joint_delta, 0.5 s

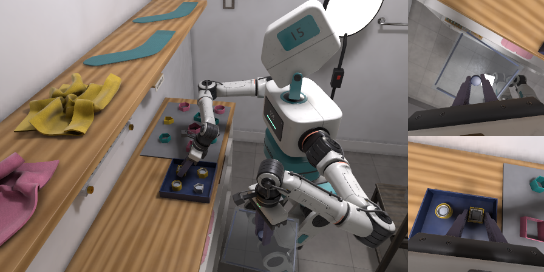R joints 87 16 -92 101 -122 95 -75, 518 -53 27, 46 -17 -87, -35 -94 0, 50. L joints 122 88 -94 114 103 -115 42, 321 440 168, -1 0 -100, 25 -97 0, 29. Torso joints 317. Base. Camera 567 983 985, -12 -79 -60, -99 17 -3

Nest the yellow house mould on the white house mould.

R551608539568551513434500 L501499501500501499502490
